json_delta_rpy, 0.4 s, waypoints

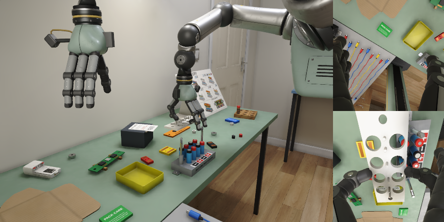R 472 4 147, 0 0 -100, -99 16 0, 49, tips 0 -35 133, 23 78 145, 0 32 133, -23 78 145. L 521 399 325, 0 0 -100, 35 -94 0, 126, tips 0 76 145, 23 -74 147, 0 -74 147, -23 -74 147. Base. Camera 129 783 428, 46 -85 -27, -88 -47 -1

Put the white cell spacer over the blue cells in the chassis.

{"right": {"position": {"x": -51.8, "y": 34.4, "z": -4.7}, "rotation": {"roll": -0.9, "pitch": 0.1, "yaw": -0.7}, "grip": 0.27, "thumb": {"thumb_x": 0.0, "thumb_y": 11.9, "thumb_z": -5.0}, "index": {"index_x": 0.0, "index_y": -0.1, "index_z": 0.1}, "middle": {"middle_x": 0.0, "middle_y": -17.0, "middle_z": -7.0}, "ring": {"ring_x": 0.0, "ring_y": -0.1, "ring_z": 0.1}}, "left": {"position": {"x": 0.3, "y": 0.7, "z": -0.3}}}
